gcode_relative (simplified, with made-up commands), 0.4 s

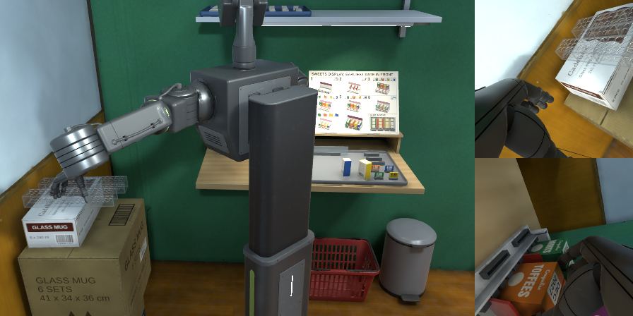R 607 -460 79, 41 -28 -87, 61 79 4, 43, tips 12 1 104, 12 76 105, 5 38 53, -9 36 47, -18 35 43. L 342 429 181, 0 0 -100, -90 -43 0, 81, tips 13 10 103, 18 -89 104, 3 -90 105, -11 -90 102, -24 -88 86. Base. Camera -843 798 802, 69 -60 -40, -65 -76 0

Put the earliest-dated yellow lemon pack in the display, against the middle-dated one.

T1 G91 G1 X-0.8 Y0.8 Z17.7 A0.0 B0.0 C0.0 S43.3
